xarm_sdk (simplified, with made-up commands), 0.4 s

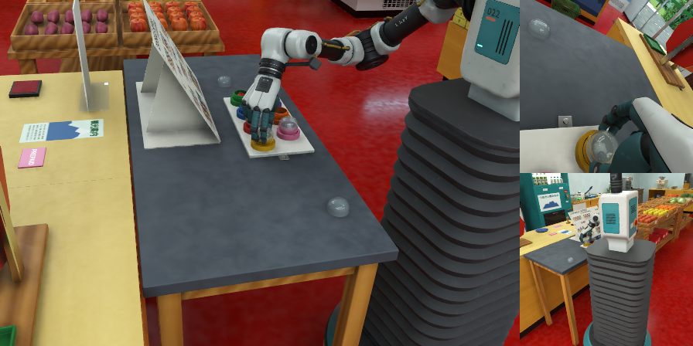R 419 -309 867, 1 0 -100, 74 67 1, 41, tips 15 17 124, 25 72 125, 6 74 125, -10 42 56, -22 42 51. Base. Camera 941 661 1463, -39 -74 -55, -90 44 5
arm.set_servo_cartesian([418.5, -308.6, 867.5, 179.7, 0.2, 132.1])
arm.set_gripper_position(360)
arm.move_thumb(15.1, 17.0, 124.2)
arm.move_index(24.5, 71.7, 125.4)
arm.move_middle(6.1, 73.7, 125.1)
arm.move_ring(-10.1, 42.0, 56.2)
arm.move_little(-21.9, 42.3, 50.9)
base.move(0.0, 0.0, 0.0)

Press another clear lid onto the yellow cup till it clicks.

arm.set_servo_cartesian([418.1, -308.8, 880.5, 179.9, 0.1, 132.1])
arm.set_gripper_position(231)
arm.move_thumb(19.5, 61.2, 108.5)
arm.move_index(21.0, 49.3, 118.3)
arm.move_middle(5.7, 51.5, 116.8)
arm.move_ring(-10.5, 41.5, 56.9)
arm.move_little(-21.4, 41.8, 51.1)
base.move(0.1, -0.1, 0.0)
